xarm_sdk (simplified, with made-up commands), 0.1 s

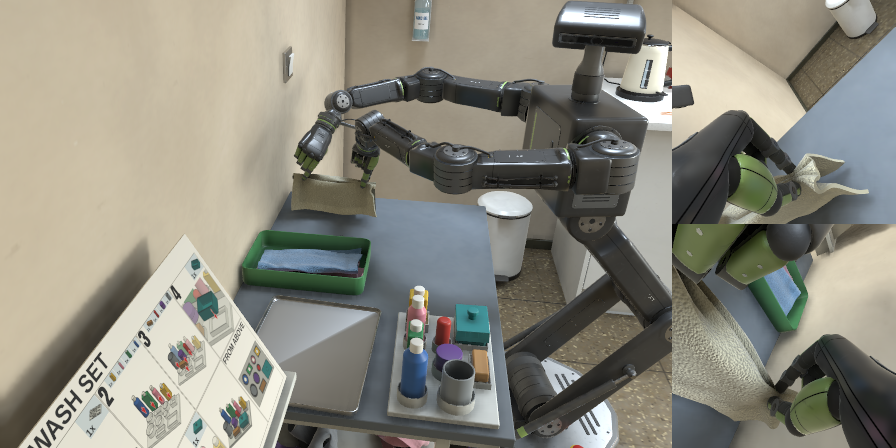R 673 -234 123, 44 -10 -89, 23 97 0, 0, tips 18 37 123, 17 56 125, 7 45 62, -10 43 56, -22 42 51. L 508 -193 120, 19 -4 -98, 23 97 1, 3, tips 14 -29 125, 18 -49 125, 6 -45 63, -10 -43 56, -22 -42 51. Base. Camera 685 1357 818, -5 -88 -47, -100 6 1
right.set_servo_cartesian([673.5, -234.4, 122.8, 179.9, 26.7, 166.6])
right.set_gripper_position(0)
right.move_thumb(17.9, 37.0, 123.1)
right.move_index(17.1, 56.4, 124.7)
right.move_middle(6.7, 44.9, 62.2)
right.move_ring(-9.7, 42.9, 55.8)
right.move_little(-21.7, 41.6, 51.0)
left.set_servo_cartesian([508.4, -193.2, 120.0, 179.7, 11.2, 166.4])
left.set_gripper_position(29)
left.move_thumb(13.8, -28.7, 124.9)
left.move_index(18.1, -49.0, 125.0)
left.move_middle(6.2, -45.0, 62.5)
left.move_ring(-10.3, -43.1, 56.0)
left.move_little(-21.9, -41.5, 51.1)
base.move(0.0, 0.0, 0.0)

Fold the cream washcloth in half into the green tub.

right.set_servo_cartesian([673.8, -234.7, 125.0, 180.0, 26.6, 166.6])
right.move_thumb(17.3, 49.8, 118.2)
right.move_index(19.1, 41.4, 118.6)
right.move_middle(6.6, 44.2, 63.0)
right.move_ring(-9.8, 43.1, 55.7)
right.move_little(-21.1, 40.8, 51.3)
left.set_servo_cartesian([508.2, -192.9, 123.6, 179.7, 11.2, 166.4])
left.set_gripper_position(0)
left.move_thumb(16.9, -50.0, 118.6)
left.move_index(20.1, -32.1, 117.2)
left.move_middle(6.1, -44.8, 63.3)
left.move_ring(-10.7, -42.8, 55.4)
left.move_little(-21.2, -40.6, 51.9)
base.move(0.0, 0.2, 0.0)
